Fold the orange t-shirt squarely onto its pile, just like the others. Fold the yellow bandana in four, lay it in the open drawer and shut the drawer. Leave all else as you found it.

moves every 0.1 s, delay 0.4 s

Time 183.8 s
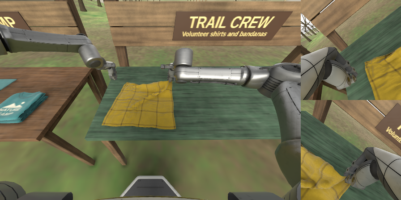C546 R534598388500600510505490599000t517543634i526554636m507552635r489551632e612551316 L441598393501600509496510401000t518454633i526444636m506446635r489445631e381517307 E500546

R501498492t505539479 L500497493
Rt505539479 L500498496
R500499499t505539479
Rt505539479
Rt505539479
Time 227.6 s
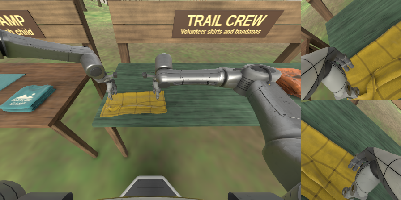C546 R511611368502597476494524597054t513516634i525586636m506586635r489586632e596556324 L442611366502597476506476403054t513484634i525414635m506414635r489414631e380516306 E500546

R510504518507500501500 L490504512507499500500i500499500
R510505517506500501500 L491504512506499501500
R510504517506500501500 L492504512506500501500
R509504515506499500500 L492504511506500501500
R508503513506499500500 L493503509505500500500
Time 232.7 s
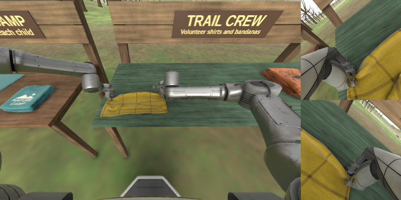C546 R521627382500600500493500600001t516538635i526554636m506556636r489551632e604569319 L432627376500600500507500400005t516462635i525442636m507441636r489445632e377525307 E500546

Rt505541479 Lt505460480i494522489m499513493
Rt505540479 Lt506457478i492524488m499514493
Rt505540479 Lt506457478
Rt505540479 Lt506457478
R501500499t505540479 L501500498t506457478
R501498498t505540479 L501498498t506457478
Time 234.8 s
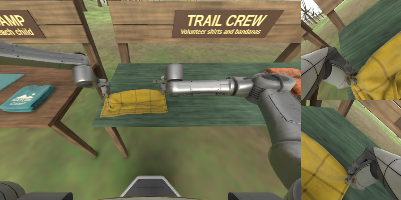C546 R521613376500600500493500600000t517540635i525554636m509556636r489551632e608561318 L432613370500600500507500400000t517460635i526446636m510444636r489449632e374517300 E500546

Rt505540479 Lt506457478
Rt505540479 Lt506457478
Rt505540479 Lt506457478
Rt505540479 Lt506457478
R500497497t505540479 L500498497t506457478
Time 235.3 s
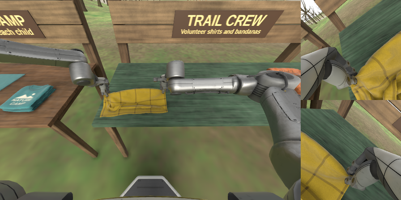C546 R521610374500600500493500600000t517540635i525554636m509556636r489551632e608559318 L432609368500600500507500400000t517460635i526446636m510444636r489449632e373515297 E500546

R500494495t505540479 L500495495t506457478
R501491491500501500500t505540479 L501491492t506457478
R502488488t505540479 L501488489t506457478
R502485486t505540479 L502485487500501500500t506457478
R502483484500501500500t505540479 L502482486t506457478
R503482484t505540479 L503482485t506457478
R504482485t505540479 L503482486500501501500t506457478
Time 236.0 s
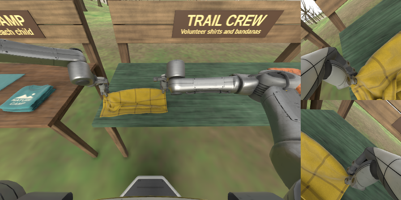C546 R521608373500600500493500600000t517540635i525554636m509556636r489551632e609558317 L432608367500600500507500400000t517460635i526446636m510444636r489449632e372514296 E500546

R504482485t505540479e503486499 L504482488t506457478
R504482486500501500500t505540479 L504482489t506457478
R504482487t505540479 L505481491500501500500t506457478
R505482488499501500500t505540479 L505482492t506457478
R506481488499501500500t505540479 L506482493500502500500t506457478
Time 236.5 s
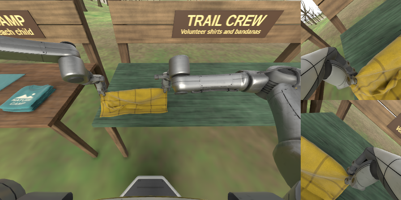C546 R523600365500600500495500600000t517540635i525554636m509556636r489551632e611553316 L433599360500600500505500400000t517460635i526446636m510444636r489449632e369510290 E500546

R508482489500502500500t505540479 L507482493t506457478
R510482489t505540479 L509482493499502500500t506457478
R511482489500502499500t505540479 L511482494t506457478
R513482490t505540479 L513482495500502500500t506457478e507490501
R514482491500502500500t505540479 L515482496t506457478
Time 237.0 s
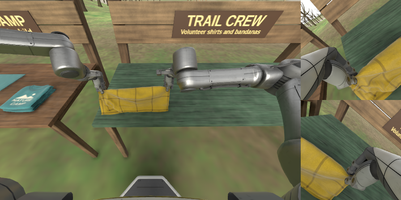C546 R525590358500600500497500600000t517540635i525554636m509556636r489551632e615546314 L436590355500600500503501400000t517460635i526446636m510444636r489449632e368507285 E500546

R515483492t505540479 L515483496500501500500t506457478
R513485493500501500500t505540479 L513484497500501500500t506457478
R510488494499501500500t505540479 L510488498t506457478
R508491496t505540479 L507492499500501500500t506457478
R505494498t505540479 L505495499t506457478
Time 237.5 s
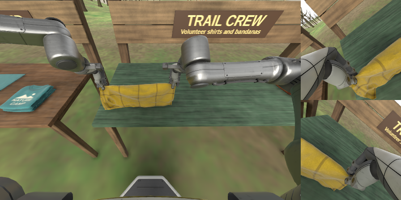C546 R530582354500600501499499600000t517540635i525554636m509556636r489551632e619541311 L441582353500600500500500400000t517460635i526446636m510444636r489449632e370503285 E500546

Rt505540479 Lt506457478
Rt505540479 Lt506457478
Rt505540479 Lt506457478
Rt505540479 Lt506457478
Rt505540479 Lt506457478
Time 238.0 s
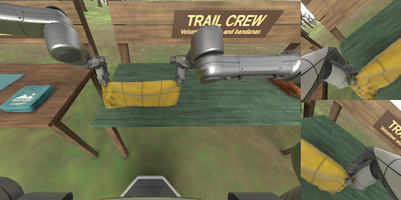C546 R535576352500600500501500600000t517540635i525554636m509556636r489551632e622537307 L446576353500600500499500400000t517460635i526446636m510444636r489449632e372500286 E500546

Rt505540479 Lt506457478
Rt505540479 Lt506457478
Rt505540479 Lt506457478
Rt505540479 Lt506457478
Rt505540479 Lt506457478
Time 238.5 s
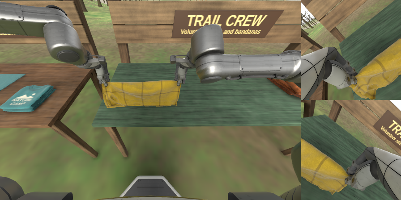C546 R535576352500600500501500600000t517540635i525554636m509556636r489551632e622537306 L446576353500600500499500400000t517460635i526446636m510444636r489449632e372500286 E500546

R500500499t505540479 Lt506457478
R500502498t505540479e500499500 L500502498t506457478
R500505498t505540479 L500505498t506457478
R500508498t505540479 L500509498t506457478
R500512498t505540479 L500512498t506457478
R501514498t505540479 L500514498t506457478
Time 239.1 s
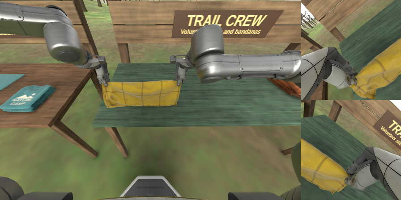C546 R535576352500600500501500600000t517540635i525554636m509556636r489551632e622537307 L446576353500600500499500400000t517460635i526446636m510444636r489449632e372500286 E500546

R501514499t505540479 L501514498t506457478
R500514500t505540479 L501513500t506457478
R500513503t505540479 L500513503t506457478
R500512507t505540479 L500512508t506457478
R500512510t505540479 L500512510t506457478
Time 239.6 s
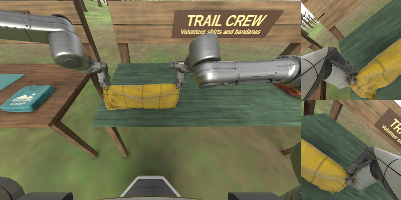C546 R535583351500600500501500600000t517540635i525554636m509556636r489551632e623540307 L446582352500600500499500400000t517460635i526446636m510444636r489449632e372502288 E500546

R500512513t505540479 L500511512t506457478
R500511513t505540479 L500511514t506457478
R501511513t505540479 L500511513t506457478e507504512
R500511512501500500500t505540479 L500510513t506457478e507504511
R500510512t505540479 L501510511t506457478e507505511
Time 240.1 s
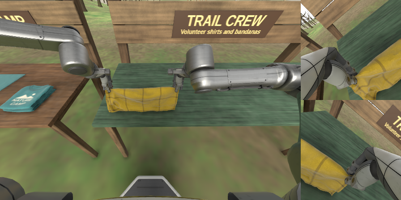C546 R535589354500600499501501600000t517540635i525554636m509556636r489551632e622545307 L446589355500600500499500400000t517460635i526446636m510444636r489449632e374505292 E500546

R500511511t505540479 L500511511t506457478
R501511511t505540479 L500511511t506457478
R501511511t505540479 L500511511t506457478
R500510511t505540479 L500511511t506457478
R500511511t505540479 L500510511t506457478
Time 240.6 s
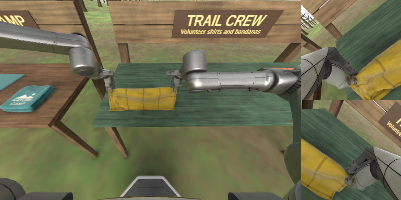C546 R535595362500600500501500600000t517540635i525554636m509556636r489551632e621549309 L446595362500600500499500400000t517460635i526446636m510444636r489449632e377507297 E500546

R500511511t505540479 L500510511t506457478
R500511511t505540479e496505503 L500511511t506457478
R500510511t505540479 L500511511t506457478
R501510511t505540479 L500510511t506457478
R501510511t505540479 L500510511t506457478
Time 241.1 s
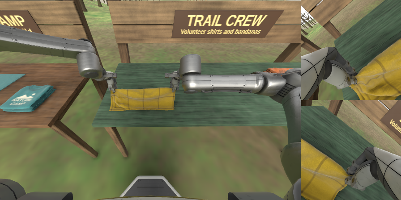C546 R536602369500600500501500600000t517540635i525554636m509556636r489551632e619554310 L446601369500600500499500400000t517460635i526446636m510444636r489449632e380511303 E500546

R500510511t505540479 L501510511t506457478
R500511511t505540479 L501510511t506457478
R500511511t505540479 L500511511t506457478
R500511511t505540479 L500511511t506457478
R500510512t505540479 L499510512t506457478
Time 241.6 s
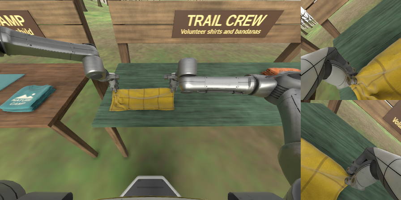C546 R536607374500600500501500600000t517540635i525554636m509556636r489551632e618556311 L446607375500600500499500400000t517460635i526446636m510444636r489449632e382514306 E500546

R500510511t505540479 L500510511t506457478
R500510511t505540479 L501510511t506457478
R501510511t505540479 L500510511t506457478e509508510
R501510512t505540479 L500510512t506457478e509508510
R500510512t505540479 L500510512t506457478e508509509
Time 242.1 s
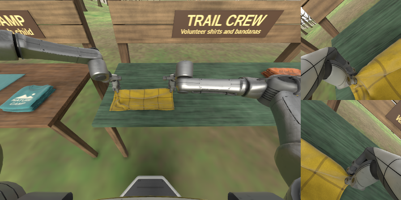C546 R536614382500600500501500600000t517540635i525554636m509556636r489551632e615561313 L446613382500600500499500400000t517460635i526446636m510444636r489449632e385520311 E500546

R500510511t505540479 L500510511t506457478
R500510511t505540479 L500510511t506457478
R500510511t505540479 L500509511t506457478
R500509510t505540479 L500508511t506457478
R501507509t505540479 L501507509t506457478
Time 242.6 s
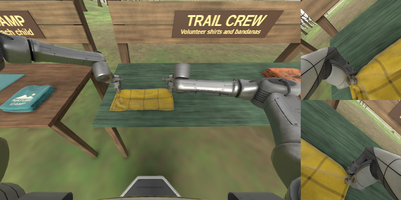C546 R536620388500600500501500600000t517540635i525554636m509556636r489551632e612564315 L446620389500600500499500400000t517460635i526446636m510444636r489449632e389524315 E500546

R500505507t505540479 L500505506t506457478
R500503504t505540479 L500503504t506457478
Rt505540479 Lt506457478
R500499500t505540479 Lt506457478
Rt505540479 Lt506457478
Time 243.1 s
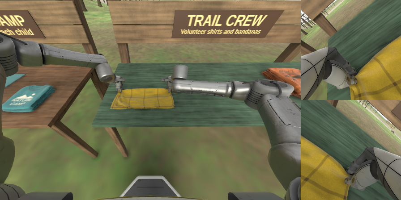C546 R536625393500600500501500600000t517540635i525554636m509556636r489551632e609567316 L446624394500600500499500400000t517460635i526446636m510444636r489449632e391527318 E500546

Rt505540479 Lt506457478
Rt505539480i494478489m496488493r500501500 Lt506458479i492523489m496513493r500499500
R500499500t502521491i498493497m497500498r499510502 L501499500t502476489i497507497m497501497r499490502
R500499502t497490499i501520501m499517500r499529502 L501499502t497509499i501481502m499479501r499470502
R500499503t495469500i501533501m501538501r500539500 L500499502t495531499i500467501m500465499r500460500
R500499503t494461501i500534500m500534500r501527498 L500499502t494539500i500464498m499468499r501471498
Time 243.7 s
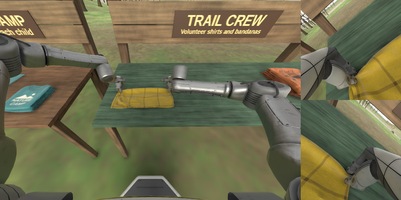C546 R536626395500600500501500600000t517540635i525554636m509556636r489551632e608567316 L446625396500600500499500400000t517460635i526446636m510444636r489449632e392528319 E500546

R500499502t496476500i498522498m500519499 L500499502t496525499i498477497r501488498
R500499502m500505499r500506499e496497503 L500499503t499508499i498490498r500496499
R500499502i499503499 L500499502i499498500
R501499502 L500500502
R501500502 L500500502
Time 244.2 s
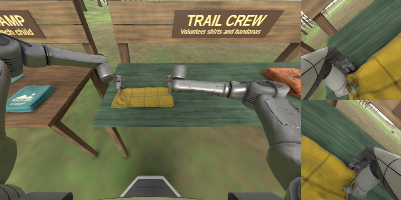C546 R536626396500600500501500600055t513516635i526585637m507588636r489588633e608567316 L446625397500600500499500400054t513484635i526416637m508412636r489410633e392529319 E500546

R500499503t500501500 L500499503
R500499503 L500499502
R500499502 L501499502
R500499502 L501499502
R500499502 L501499502
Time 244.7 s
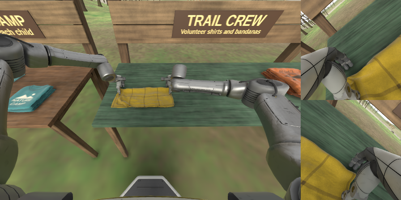C546 R536626398500600500501500600070t512508634i524594635m507593635r489594632e607566317 L446626399500600500499500400070t512492634i525406635m507406635r489406632e393530320 E500546

R500499502 L500499502
R500499503 L500499502
R500499503 L500499502
R500499502 L500499502
R500499502 L500499503
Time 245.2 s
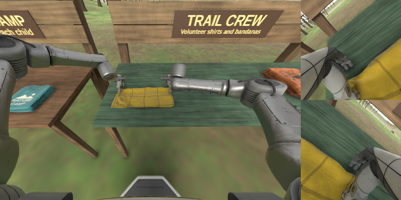C546 R536626400500600500501500600069t512508634i524594635m507593635r489594632e606567318 L446626400500600500499500400070t512492634i525407635m507406635r489406632e394530320 E500546

R500498502 L500499503
R501499503 L500499502
R501499502 L500499501
R500499501
hold
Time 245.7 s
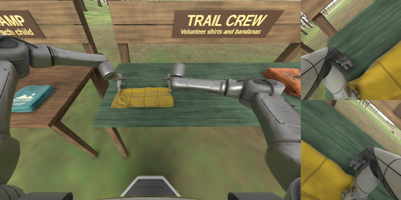C546 R536626401500600500501500600069t512508634i524594635m507593635r489594632e605567318 L446626402500600500499500400070t512492634i525407635m507406635r489406632e395531321 E500546

L500499499
hold
L500499500
R501499503 L500499503
R501499508 L500499508
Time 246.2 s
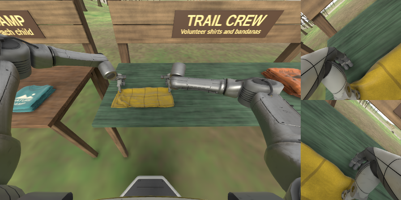C546 R536626403500600500501500600069t512508634i524594635m507593635r489594632e604567319 L446626403500600500499500400070t512492634i525407635m507406635r489406632e395532321 E500546

R501499513 L499499513
R500499517 L499499517
R501499519 L499499518
R501499517 L499499517
R501499513 L500499513
R501497510 L500497509
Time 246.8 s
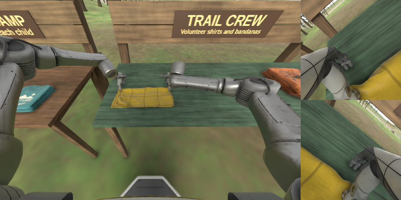C546 R536626408500600500501500600069t512508634i524594635m507593635r489594632e601567320 L446626409500600500499500400070t512492634i525407635m507406635r489406632e397534323 E500546

R500495505501499500500 L500495505500502500500
R499492501500498500500 L500491501498503500500
R498486497500496500500e500490502 L501485497497504500500
R497480496500495500500 L502480494497504500500
R497480496500495500500 L503481493497505500500
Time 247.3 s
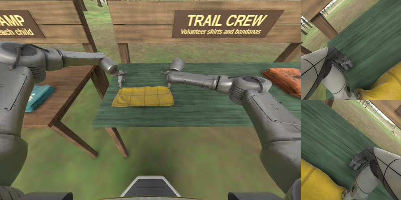C546 R536626415500600500501500600069t512508634i524594635m507593635r489594632e597567322 L446625415500600499499499400070t512492634i525407635m507406635r489406632e400538324 E500546

R496484496500495500500 L503485492497505500500
R496490496500495500500 L502491491497504500500
R496492497500494500500 L502496490497504500500
R496493497500493500500 L503498489498504500500
R496494497500493500500 L503498486498504501500
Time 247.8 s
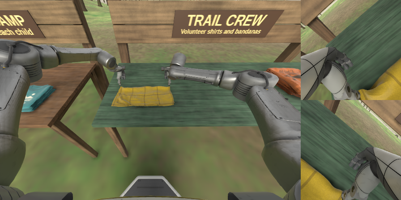C546 R535618414500600500493500600069t512508634i524594635m507593635r489594632e598561323 L446618414499600494491494401070t512492634i525407635m507406635r489406632e398536323 E500546

R496494497500494500500 L503497484498504501500
R496494496500494501500 L503497483498504501500
R496495496500494501500 L503498482497505500500e497497498
R496496497500494500500 L503498481497505500500e496496497
R496495497500493500500 L504498480498504501500e496497497
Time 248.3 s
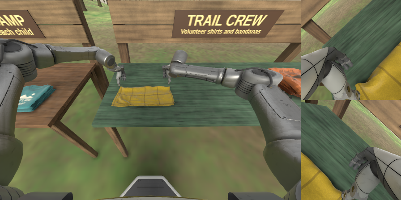C546 R533614413500600500482500598069t512508634i524594635m507593635r489594632e599559322 L447616408498599490484490402070t512492634i525407635m507406635r489406632e395535322 E500546

R495495497500493500500 L504498479498504501500e495497496
R495496497500494500500 L504498478498504500500e494499496
R495496497501494500500 L504498478497504500500
R496496496500494500500 L503499478497504501500
R496496497500494500500 L503499479498504501500
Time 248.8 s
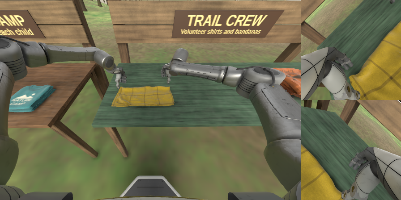C546 R530612412500600500469500595069t512508634i524594635m507593635r489594632e600557322 L449615398495599486475486404070t512492634i525407635m507406635r489406632e391531318 E500546

R495496497500494500500 L503499479498504500500
R495497497500493501500 L503498479497505500500
R495497497500493501500 L503498479497505500500
R496498497500494500500 L503499480498504501500
R495498496500494500500 L502499482498504501500
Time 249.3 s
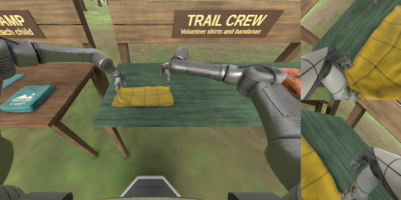C546 R527611411500600500459500591069t512508634i524594635m507593635r489594632e599556323 L450615387494598483469482407070t512492634i525407635m507406635r489406632e387529315 E500546

R495498496500494500500 L502499482497504501500
R495498497500494500500 L502499483497504500500
R496499497500494500500e496498501 L502500485498504500500
R496499496500494500500e496497502 L500504487
R496499496500494500500 L499508488
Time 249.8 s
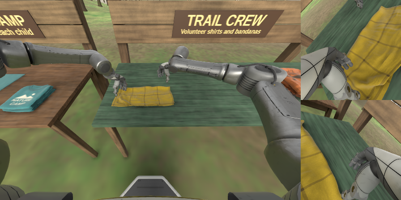C546 R525610410500600500448500586069t512508634i524594635m507593635r489594632e599555323 L451615377491597480461478410070t512492634i525407635m507406635r489406632e384527313 E500546

R496500496500495500500 L498514488
R496498497500495500500 L497514489
R495499496500495500500 L496512488e499503500
R495499496500493500500 L495507487
R494499496500491500500 L494502486
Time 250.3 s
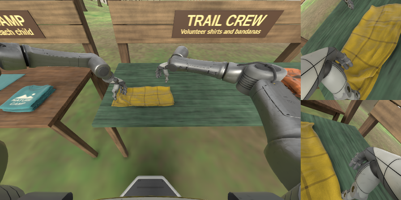C546 R522610409500600500440500580069t512508634i524594635m507593635r489594632e598554323 L451618371490597479458476412070t512492634i525407635m507406635r489406632e381528311 E500546

R493499496500489501500 L492501484
R492499496500489501500 L491500482
R492499496500489500500 L490499481m500501500
R491498496500489500500 L490499481
R491498496500489500500 L489499481
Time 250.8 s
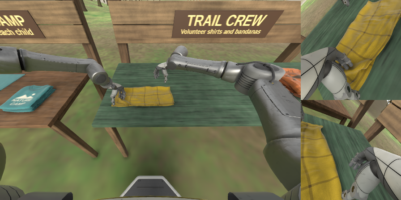C546 R519610407500600500429500570069t512508634i524594635m507593635r489594632e597554324 L447623364490597479458476412070t512492634i525407635m507406635r489406632e378528308 E500546

R490499496500489500500 L489499481
R490499496500489500500 L490499481
R490499496500489500500 L492499483
R490499495500488500500 L493499486
R490499496500488500500 L496499489
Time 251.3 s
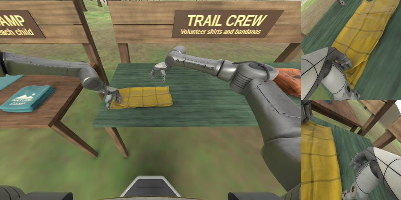C546 R514610406500600500416500555069t512508634i524594635m507593635r489594632e593555326 L442623355490597479458477412070t512492634i525407635m507406635r489406632e372526301 E500546

R490499496500489500500 L498498490
R491499497500489500500 L499495492
R491499497500489501500 L500491494
R490499496500489500500 L501486495e502491498
R489499496500489500500 L501482496e500491496
